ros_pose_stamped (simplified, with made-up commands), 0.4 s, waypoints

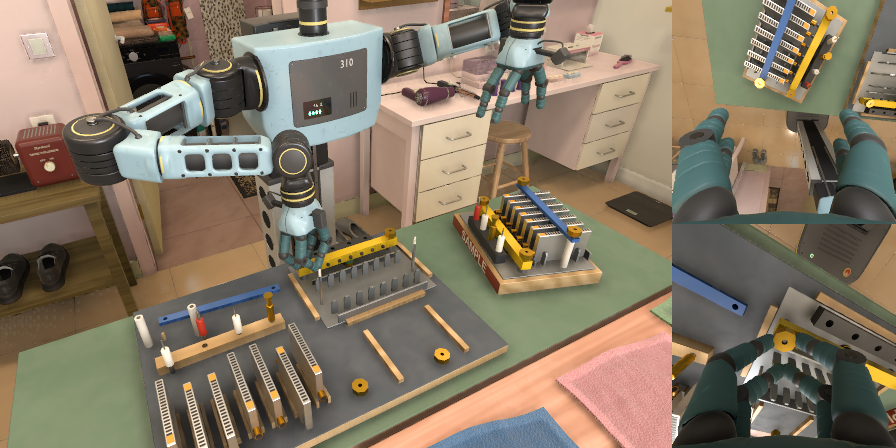R 362 -211 72, 8 3 -100, -36 93 0, 17, tips 17 -16 130, 19 18 130, -19 4 128, -19 -5 128. L 407 245 292, 0 0 -100, 0 -100 0, 112, tips 19 66 131, 19 -66 131, -19 -66 131, -19 66 131. Base. Camera 964 -510 607, -71 43 -56, 53 85 -3
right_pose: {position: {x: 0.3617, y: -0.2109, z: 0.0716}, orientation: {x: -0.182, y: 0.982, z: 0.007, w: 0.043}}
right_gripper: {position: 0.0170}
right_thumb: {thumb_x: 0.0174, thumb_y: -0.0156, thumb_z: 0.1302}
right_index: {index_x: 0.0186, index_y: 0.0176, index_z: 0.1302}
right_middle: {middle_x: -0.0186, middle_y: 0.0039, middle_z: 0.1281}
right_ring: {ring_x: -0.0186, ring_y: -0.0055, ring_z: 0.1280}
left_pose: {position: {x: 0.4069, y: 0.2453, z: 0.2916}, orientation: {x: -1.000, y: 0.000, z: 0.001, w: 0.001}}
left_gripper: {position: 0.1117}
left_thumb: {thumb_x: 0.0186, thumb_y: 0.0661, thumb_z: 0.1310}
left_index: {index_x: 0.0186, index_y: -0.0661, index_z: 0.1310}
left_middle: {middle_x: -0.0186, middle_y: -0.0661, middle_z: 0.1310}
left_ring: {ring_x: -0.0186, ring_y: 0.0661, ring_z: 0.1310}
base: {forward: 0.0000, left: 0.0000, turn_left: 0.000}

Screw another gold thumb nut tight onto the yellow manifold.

right_pose: {position: {x: 0.3610, y: -0.2104, z: 0.0753}, orientation: {x: -0.175, y: 0.984, z: 0.007, w: 0.043}}
right_gripper: {position: 0.0217}
right_thumb: {thumb_x: 0.0170, thumb_y: -0.0193, thumb_z: 0.1303}
right_index: {index_x: 0.0186, index_y: 0.0208, index_z: 0.1303}
right_middle: {middle_x: -0.0186, middle_y: 0.0073, middle_z: 0.1283}
right_ring: {ring_x: -0.0186, ring_y: -0.0089, ring_z: 0.1282}
left_pose: {position: {x: 0.4067, y: 0.2458, z: 0.2916}, orientation: {x: -1.000, y: 0.000, z: 0.000, w: 0.000}}
